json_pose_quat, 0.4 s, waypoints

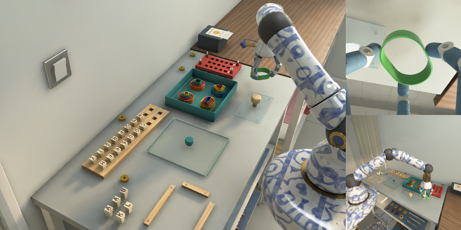R 407 -444 81, 0 -1 -100, -26 -97 1, 65, tips 0 -40 147, 35 20 147, -35 20 146. Base. Camera 131 811 864, 37 -68 -64, -87 -49 2
{"arm": {"position": [0.407, -0.444, 0.081], "rotation": [0.005, 0.992, -0.129, 0.003], "gripper": 0.065, "thumb": [0.000, -0.040, 0.147], "index": [0.035, 0.020, 0.147], "middle": [-0.035, 0.020, 0.146]}, "base": [0.000, 0.000, 0.000]}

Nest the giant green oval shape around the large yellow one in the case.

{"arm": {"position": [0.478, -0.314, 0.084], "rotation": [0.003, 0.993, 0.117, 0.001], "gripper": 0.050, "thumb": [0.000, -0.037, 0.146], "index": [0.031, 0.018, 0.146], "middle": [-0.032, 0.019, 0.146]}}
